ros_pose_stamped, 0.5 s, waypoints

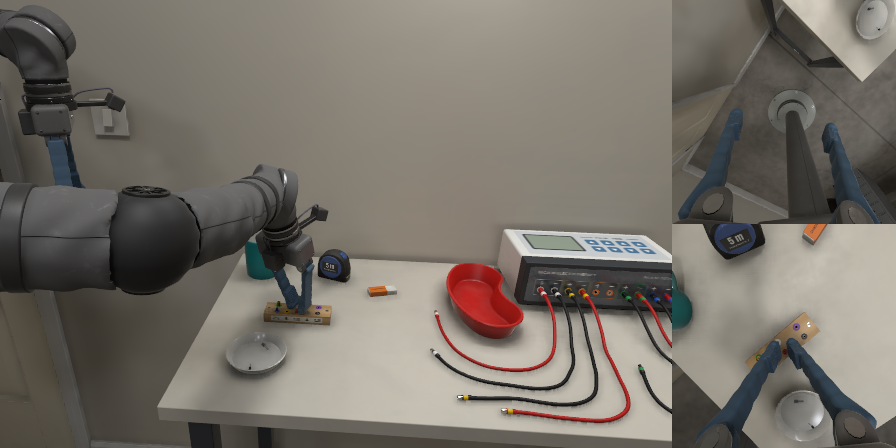R 703 -241 860, 24 3 -97, 17 -99 2, 10. L 416 11 1074, 0 0 -100, -35 -94 0, 124. Camera 201 -815 1347, 67 64 -39, 70 -72 2
right_pose: {position: {x: 0.7025, y: -0.2414, z: 0.8597}, orientation: {x: -0.989, y: -0.084, z: -0.124, w: 0.003}}
right_gripper: {position: 0.0100}
left_pose: {position: {x: 0.4159, y: 0.0106, z: 1.0743}, orientation: {x: 0.984, y: -0.179, z: 0.000, w: 0.001}}
left_gripper: {position: 0.1240}

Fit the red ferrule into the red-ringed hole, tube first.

right_pose: {position: {x: 0.6751, y: -0.2467, z: 0.9233}, orientation: {x: -0.989, y: -0.084, z: -0.124, w: 0.003}}
right_gripper: {position: 0.0400}
left_pose: {position: {x: 0.4157, y: 0.0106, z: 1.0743}, orientation: {x: 0.984, y: -0.179, z: 0.000, w: 0.001}}
